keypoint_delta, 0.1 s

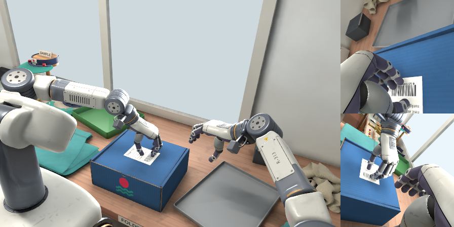R 130 502 693, -28 93 26, -68 -38 63, 70, tips 15 5 124, 21 89 125, 4 89 125, -12 90 122, -27 91 109. L -49 606 796, 1 100 0, -100 1 0, 24, tips 15 -27 124, 21 -66 125, 4 -66 125, -13 -67 121, -27 -69 109. Camera 739, 3 48 88, 100 -6 0

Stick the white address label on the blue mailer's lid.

R500500500503502498497499504t500500500i500500500m500500500r500500500l500500500 L503511499496500500505500500t499500500i500500500m500500500r500500500l500500500
